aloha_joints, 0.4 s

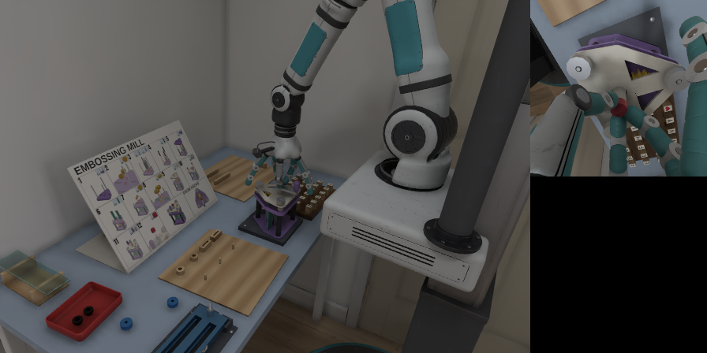R joints 8 15 138 0 27 60, 406 -51 166, 0 0 -100, 36 -93 0, 12, tips 0 -14 146, 90 -29 145, 8 12 146, -9 11 146, -89 -29 145. Torso joints 721. Base. Camera -65 792 686, 47 -75 -46, -83 -55 5
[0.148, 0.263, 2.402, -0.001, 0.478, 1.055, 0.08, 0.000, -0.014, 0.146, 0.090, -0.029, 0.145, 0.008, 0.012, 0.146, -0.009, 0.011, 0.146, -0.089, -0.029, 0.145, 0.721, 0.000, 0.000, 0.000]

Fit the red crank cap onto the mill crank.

[0.148, 0.263, 2.402, -0.001, 0.477, 1.056, 0.15, 0.000, -0.021, 0.146, 0.091, -0.029, 0.144, 0.012, 0.018, 0.146, -0.012, 0.017, 0.146, -0.091, -0.030, 0.144, 0.721, 0.000, 0.000, 0.000]
